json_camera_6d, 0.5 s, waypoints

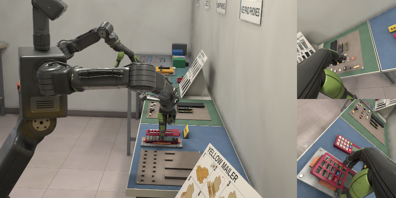R 61 140 1761, -3 97 24, 4 -24 97, 56, tips 15 10 124, 24 81 126, 6 81 125, -11 43 56, -22 42 51. L -110 -145 2041, -3 97 24, -95 5 -31, 96, tips 15 12 123, 21 -106 124, 4 -106 125, -13 -107 122, -28 -104 102. Base. Camera 1505, 3 -97 -24
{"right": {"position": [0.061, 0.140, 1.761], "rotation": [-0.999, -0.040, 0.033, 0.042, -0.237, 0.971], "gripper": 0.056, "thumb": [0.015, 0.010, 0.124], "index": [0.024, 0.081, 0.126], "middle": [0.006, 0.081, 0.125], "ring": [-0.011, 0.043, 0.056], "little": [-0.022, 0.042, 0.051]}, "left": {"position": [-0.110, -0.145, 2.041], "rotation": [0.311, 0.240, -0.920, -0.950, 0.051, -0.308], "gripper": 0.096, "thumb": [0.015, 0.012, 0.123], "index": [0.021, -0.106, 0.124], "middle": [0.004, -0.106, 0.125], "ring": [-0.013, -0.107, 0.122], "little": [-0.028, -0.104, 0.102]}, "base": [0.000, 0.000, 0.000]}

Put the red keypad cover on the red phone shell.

{"right": {"position": [0.058, 0.155, 1.775], "rotation": [-0.999, -0.039, 0.034, 0.043, -0.241, 0.969], "gripper": 0.041, "thumb": [0.015, 0.019, 0.124], "index": [0.024, 0.077, 0.126], "middle": [0.006, 0.075, 0.125], "ring": [-0.010, 0.043, 0.056], "little": [-0.021, 0.041, 0.051]}, "left": {"position": [-0.110, -0.145, 2.040], "rotation": [0.311, 0.242, -0.919, -0.950, 0.051, -0.308], "gripper": 0.096, "thumb": [0.015, 0.012, 0.123], "index": [0.021, -0.106, 0.124], "middle": [0.004, -0.106, 0.125], "ring": [-0.013, -0.107, 0.122], "little": [-0.028, -0.104, 0.102]}, "base": [0.000, 0.000, 0.000]}
